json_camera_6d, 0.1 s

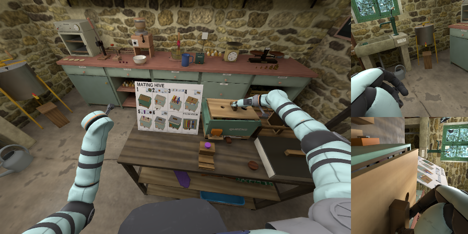R 366 -71 740, -9 3 100, -100 -4 -8, 6, tips 13 27 104, 13 53 105, 5 37 53. L -355 33 576, -1 18 98, 99 10 -1, 23, tips 14 -14 91, 14 -64 91, 5 -36 62. Base. Head -6 45. Camera 1566, 0 -71 -71
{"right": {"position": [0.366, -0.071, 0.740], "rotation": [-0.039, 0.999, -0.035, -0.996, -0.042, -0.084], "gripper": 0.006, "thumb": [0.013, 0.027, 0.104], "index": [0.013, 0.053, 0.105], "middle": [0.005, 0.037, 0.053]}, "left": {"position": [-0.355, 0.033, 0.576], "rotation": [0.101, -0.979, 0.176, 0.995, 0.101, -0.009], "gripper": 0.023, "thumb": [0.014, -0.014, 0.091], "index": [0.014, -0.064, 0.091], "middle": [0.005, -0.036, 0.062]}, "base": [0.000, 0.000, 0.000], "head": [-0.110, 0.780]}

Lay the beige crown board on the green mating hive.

{"right": {"position": [0.366, -0.067, 0.742], "rotation": [-0.034, 0.999, -0.010, -0.997, -0.034, -0.067], "gripper": 0.000, "thumb": [0.015, 0.050, 0.093], "index": [0.018, 0.027, 0.093], "middle": [0.005, 0.037, 0.053]}, "left": {"position": [-0.355, 0.033, 0.576], "rotation": [0.101, -0.979, 0.176, 0.995, 0.101, -0.009], "gripper": 0.024, "thumb": [0.014, -0.014, 0.091], "index": [0.013, -0.065, 0.092], "middle": [0.005, -0.036, 0.062]}, "base": [0.000, 0.000, 0.000], "head": [-0.110, 0.780]}
